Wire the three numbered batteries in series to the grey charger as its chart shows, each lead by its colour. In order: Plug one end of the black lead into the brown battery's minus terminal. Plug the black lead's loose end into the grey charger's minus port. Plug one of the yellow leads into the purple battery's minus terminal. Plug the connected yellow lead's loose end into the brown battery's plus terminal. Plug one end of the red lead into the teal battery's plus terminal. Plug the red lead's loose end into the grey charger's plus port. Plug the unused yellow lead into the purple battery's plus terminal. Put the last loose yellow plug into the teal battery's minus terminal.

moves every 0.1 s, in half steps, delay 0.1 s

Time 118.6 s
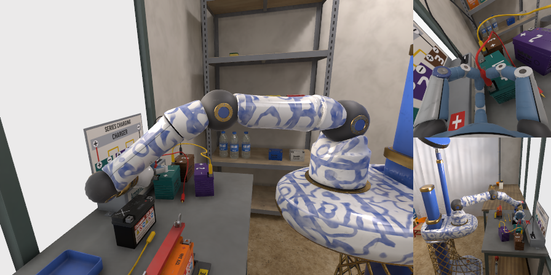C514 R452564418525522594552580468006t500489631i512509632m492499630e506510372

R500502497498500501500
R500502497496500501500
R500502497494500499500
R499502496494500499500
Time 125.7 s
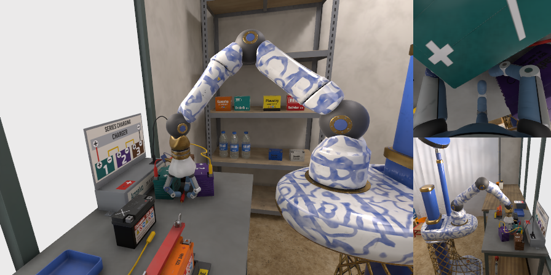C514 R476588411500599511593496536026t500479632i518511632m482510632e533470421

R500516503
R498510501
R500508500
hold
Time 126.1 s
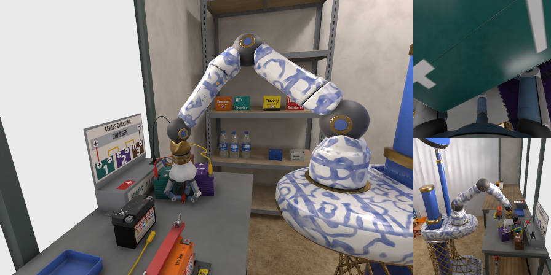C514 R476592412499599510593497536026t500479632i518511632m482510632e531472421

hold
Rt500499501m499501501
Rt500502501i498499501m501499501
Rt500505501i497497501m503498501
Ri496497500
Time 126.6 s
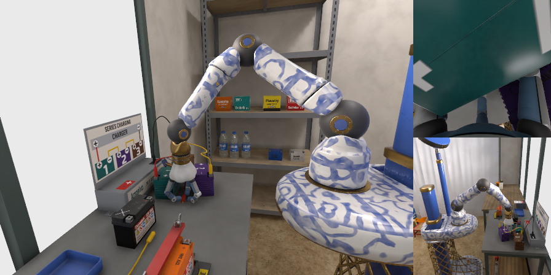C514 R476592412499599510593497536025t500479632i518511632m482510632e531472422

Rt500504500i495497500m504498501
Rt500504500i495497500m504498501
Rt500499500i495497500m504498500
Ri495497499m499500500
